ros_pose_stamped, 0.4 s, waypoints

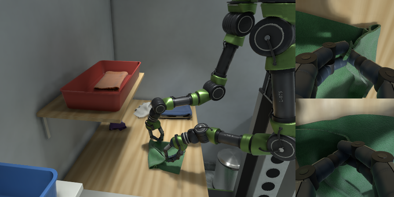R 464 -65 50, -34 0 -94, -94 -6 34, 0, tips 0 -2 144, 12 -1 145, -12 5 147. L 397 104 63, 42 1 -91, 91 3 42, 0, tips 0 8 145, 12 -3 147, -12 -3 146. Base. Camera 392 937 806, 13 -89 -43, -99 -14 0
right_pose: {position: {x: 0.4637, y: -0.0653, z: 0.0497}, orientation: {x: 0.717, y: -0.675, z: -0.124, w: 0.120}}
right_gripper: {position: 0.0000}
right_thumb: {thumb_x: 0.0000, thumb_y: -0.0017, thumb_z: 0.1440}
right_index: {index_x: 0.0115, index_y: -0.0009, index_z: 0.1446}
right_middle: {middle_x: -0.0115, middle_y: 0.0055, middle_z: 0.1472}
left_pose: {position: {x: 0.3966, y: 0.1043, z: 0.0632}, orientation: {x: 0.680, y: 0.701, z: 0.152, w: 0.151}}
left_gripper: {position: 0.0000}
left_thumb: {thumb_x: 0.0000, thumb_y: 0.0079, thumb_z: 0.1448}
left_index: {index_x: 0.0115, index_y: -0.0030, index_z: 0.1470}
left_middle: {middle_x: -0.0115, middle_y: -0.0033, middle_z: 0.1458}
base: {forward: 0.0000, left: 0.0000, turn_left: 0.000}

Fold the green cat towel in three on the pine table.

right_pose: {position: {x: 0.4522, y: -0.0748, z: 0.0962}, orientation: {x: 0.724, y: -0.677, z: -0.093, w: 0.090}}
right_thumb: {thumb_x: 0.0000, thumb_y: 0.0273, thumb_z: 0.1228}
right_index: {index_x: 0.0115, index_y: -0.0214, index_z: 0.1315}
right_middle: {middle_x: -0.0115, middle_y: -0.0223, middle_z: 0.1309}
left_pose: {position: {x: 0.4169, y: 0.1112, z: 0.1012}, orientation: {x: 0.689, y: 0.709, z: 0.107, w: 0.102}}
left_thumb: {thumb_x: 0.0000, thumb_y: -0.0236, thumb_z: 0.1239}
left_index: {index_x: 0.0115, index_y: 0.0244, index_z: 0.1303}
left_middle: {middle_x: -0.0115, middle_y: 0.0201, middle_z: 0.1320}
base: {forward: -0.0001, left: 0.0000, turn_left: 0.000}
